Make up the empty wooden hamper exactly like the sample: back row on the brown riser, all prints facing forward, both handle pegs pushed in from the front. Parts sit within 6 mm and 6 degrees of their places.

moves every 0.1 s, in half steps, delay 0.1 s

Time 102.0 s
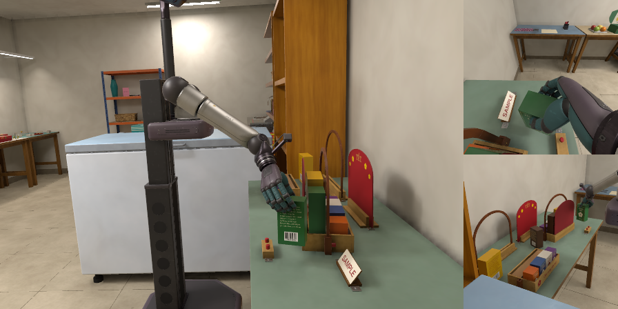C510 R542579499555582485475499403050t515513624i521577625m504578625r488578622l473577609e447489552

R477464622502458501500t500510499i500495499
R486470622503464499500
R496480600501472498500l501499500
R499486571501482498500t501511499
R500492551500486500500
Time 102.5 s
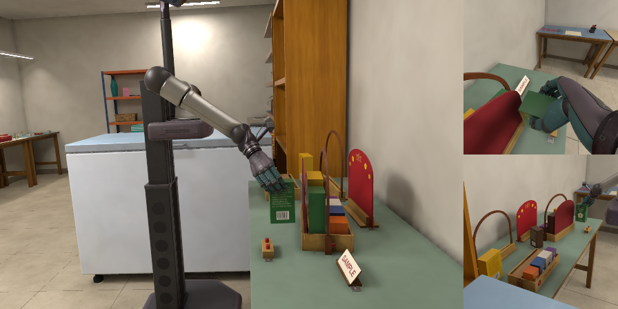C510 R539573523557582500500500400050t515513624i521577625m504578625r488578622l473577609e435482554

R501492545500488500500
R500492547500490500500i499494500
R499490544500490500500
R501492545500490500500
R501492545500490500500
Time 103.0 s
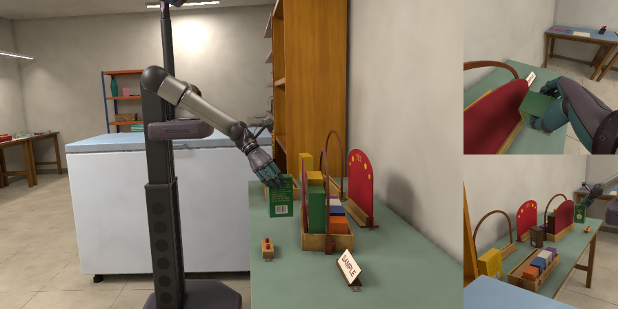C510 R539572533557582505508500400049t515513624i520577625m504578625r488578622l473577609e432481555

R503492546500490500500t500509499i500495499
R501492545500490500500e499492502
R501492545500490500500l499500500e499492502
R501494545500490500500e499494502
R503494546500490500500e497498501
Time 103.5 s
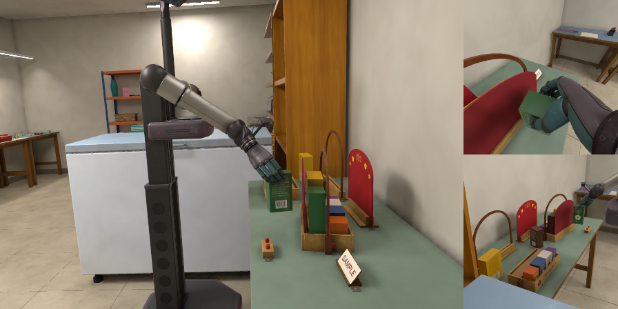C510 R539571543556582509516500401050t515513624i521578625m504578625r488578622l473577609e432480555

R505494545500492500500e504500500
R505496545500492500500e507500499
R507498546503492499500
R505498545501490498500
R505496545500490500500
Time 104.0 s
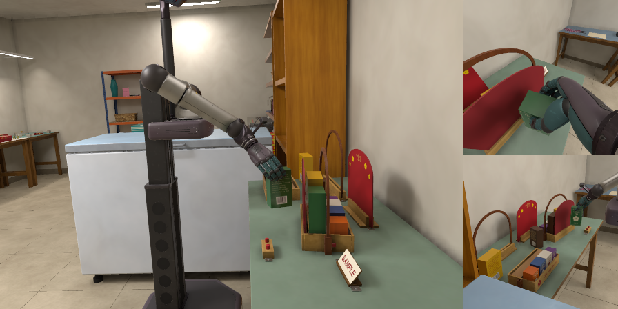C510 R541570553556582513523500403050t515513624i521578625m504578625r488578622l472577609e432481555

R507496546500492500500
R509496546500492500500
R509498546500492500500
R508498544500492500500e508518497
R510500545500492500500e498532495
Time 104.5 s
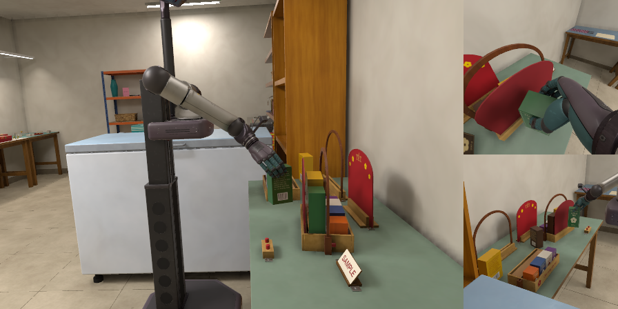C510 R543570563555582517529500404050t515513624i520578625m504578625r488578622l472577609e434483554

R510500545500492500500e498532495
R511498543500492500500e511520496
R510498545500492500500
R511498543500490500500
R511500543500490500500
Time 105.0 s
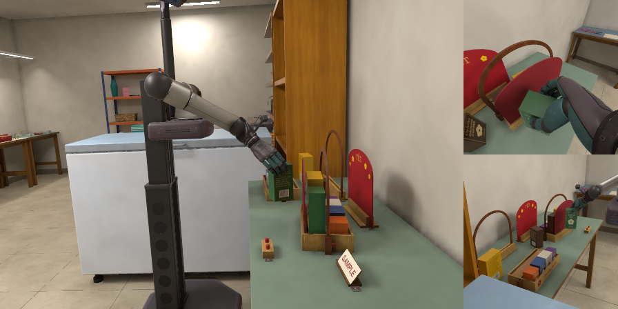C510 R545570573553582520535500406050t515513624i520578625m504578625r488578622l472577609e436488553

R510500545500492500500
R510500545500492500500
R511500545500492500500
R512500544500490500500
R512498544500490500500
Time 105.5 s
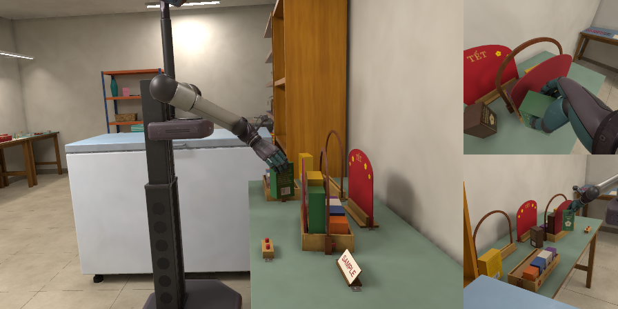C510 R548571582552582524542500409050t515513624i521578625m504578625r488578622l472577609e441490552

R511498543500490500500
R511498543500490500500e527506500
R512500544500490500500e529508499
R513500542500490500500e531506500
R513498542501490498500e529508500
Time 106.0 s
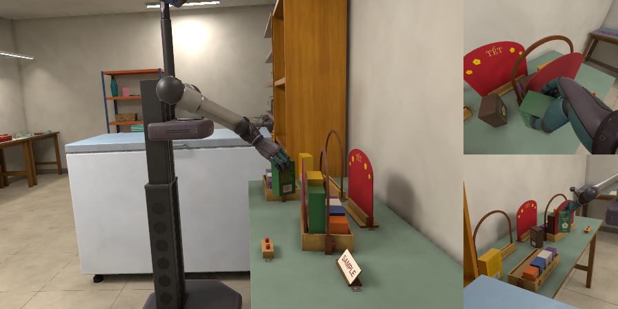C510 R551571592550582528549500413050t515513624i521578625m504578625r488578622l472577609e447492552

R512498544500490500500e531504500
R512498544500490500500e533504500
R512498544500490500500
R511500541500490500500
R513500542500488500500
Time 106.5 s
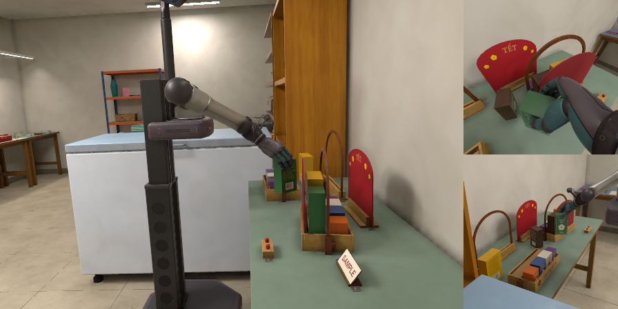C510 R554571602547582532555500417050t515513624i520578625m504578625r488578622l472577609e454494552

R513498542500488500500
R513498542500488500500
R513498542500488500500
R513498542501490498500
R513498542501490498500
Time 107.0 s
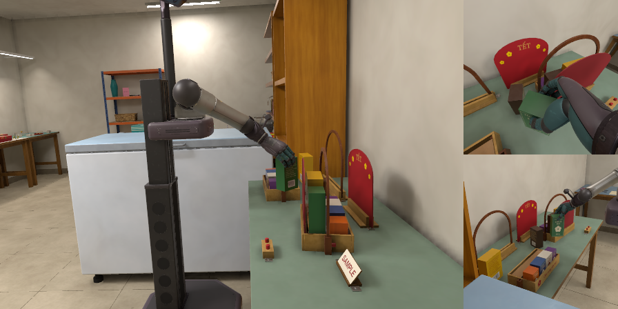C510 R557571611544582536563500422050t515513624i520578625m504578625r488578622l472577609e461495553

R513500542500490500500
R514500540500488500500
R509498528t500510499i501495500m500497499r499500500l500499500e528496507
hold
hold
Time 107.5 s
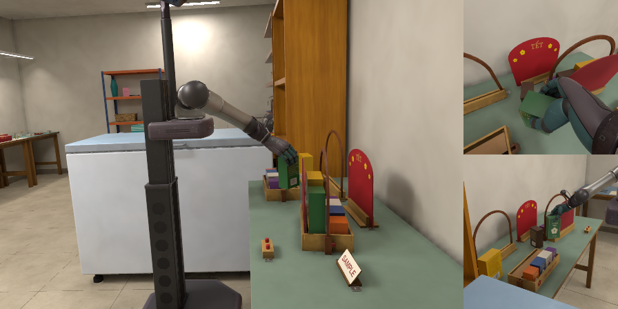C510 R560571618542582539568500426049t515513624i521578625m504578625r487578622l472577609e468496554

hold
hold
hold
Rt500509499
R496500500
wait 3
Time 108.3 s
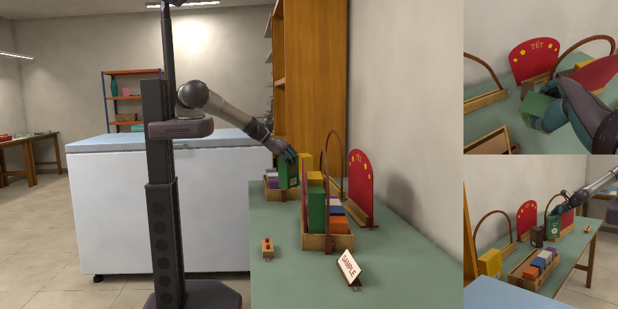C510 R560572618542582539568500426050t515513624i521577626m504578625r487578622l472577609e467496554

R504498515498496499500
R510498529498492499500
R514498540500488500500
R518498546500486500500
R526498570500480500500
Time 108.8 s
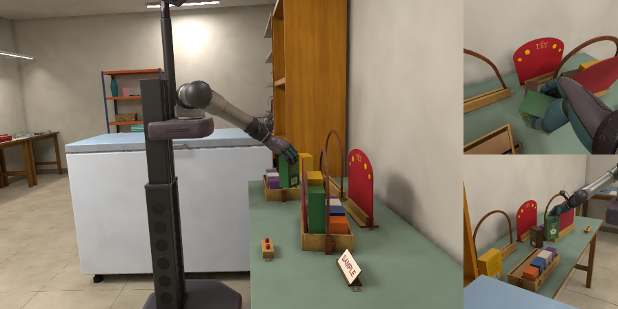C510 R562572623540582541572500430050t515513624i521577626m504578625r487578622l472577609e473497555

R536500597500474500500
R543500618500468500500e603504540
R544500625500466500500e605500548
R540496626500468500500e601498553
R531494626500472500500e596504559
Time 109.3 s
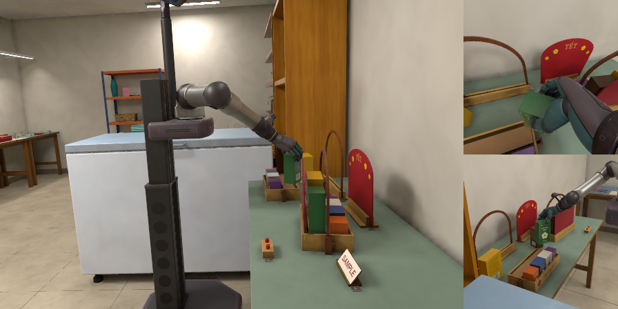C510 R570572647530582549585500448050t515513624i521577626m504578625r487578622l472577609e494498564

R520492629500478500500e593510565
R508492630501480498500e588514571
R501494631501480498500e581518572
R497496632500478500500e575514574
R493502630500474500500e569516578
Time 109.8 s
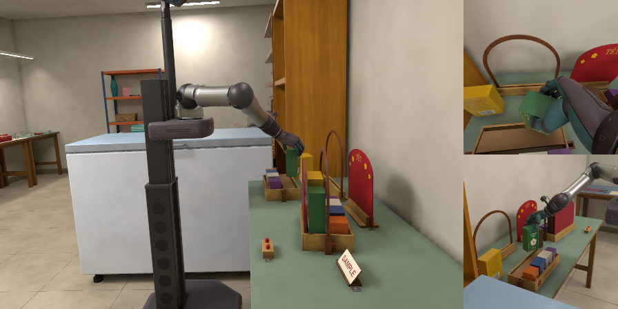C510 R574571677521582553593500464050t515513624i521577626m504578625r487578622l472577609e513501580

R489508630500468500500e564510580
R480520626500466500500e555516575
R474528618500466500500e549522579
R468532604501468498500e537528567
R466532584501472498500e528522553
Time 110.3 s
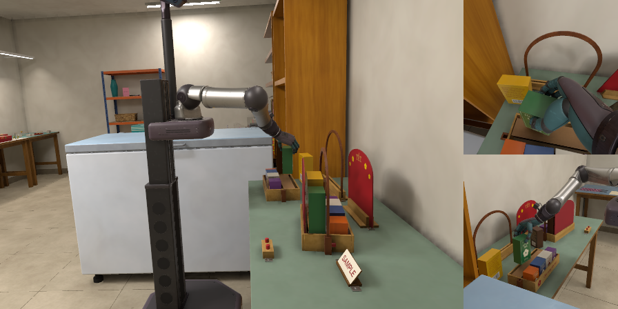C510 R570575706506582556599501488049t515513624i521577626m504578625r487578622l472577609e526505597

R476522550e516516532
R488508521500492500500
hold
hold
hold
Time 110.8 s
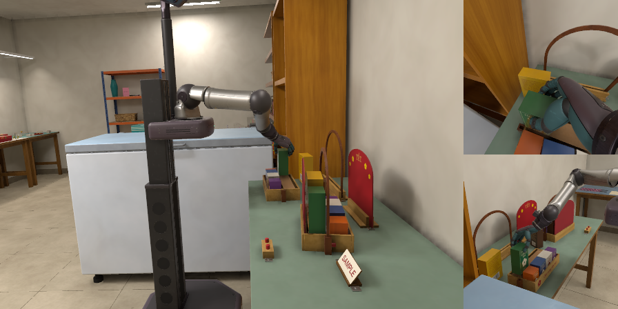C510 R566579715501582557600500498049t515513624i521577626m504578625r487578622l472577609e528507602

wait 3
R497498496t501508499m500498499r501499500
R498498495
hold
Rt501510500
R498496499
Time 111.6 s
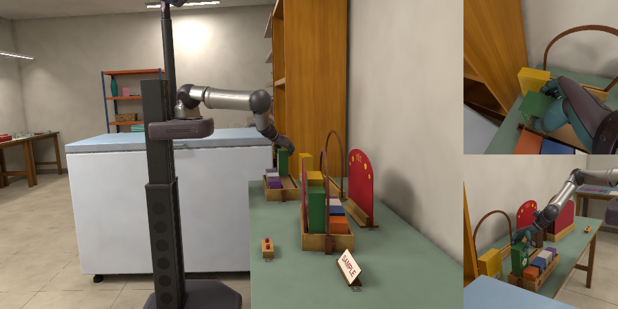C510 R566579714501582557600500498050t516513624i521577626m504578625r487578622l472577609e528507601

hold
hold
R499500497
R499504497499498497500t500509499
R499514497
R498522499
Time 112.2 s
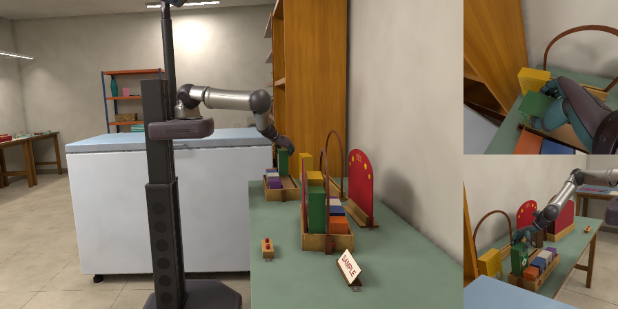C510 R567580714501582557600499499050t516513625i521578626m504578625r488578622l472577609e528507601

R498520499
hold
hold
hold
hold
hold
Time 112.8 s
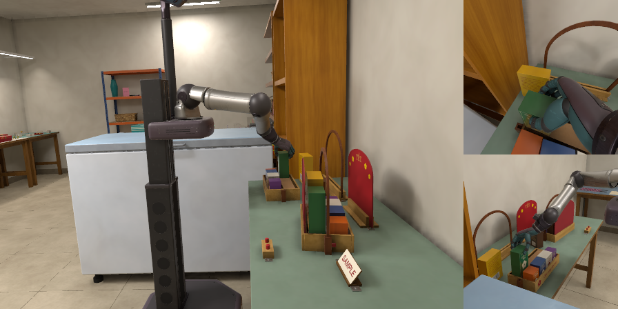C510 R567583714501583556600499499050t516513625i521578626m504578625r488578622l472577609e528510602

Rt500505500i500497500m500499500
Rt499500500i500499500m500499500
Rt500498500i500502500m500502500r500502500l500502500
Rt500496500i500504500m500504500r500505500l500505500
Rt500493500i500510500m500509500r500509500l500512500
Rt500495499m500507500l500509500
Ri500504499l501504500
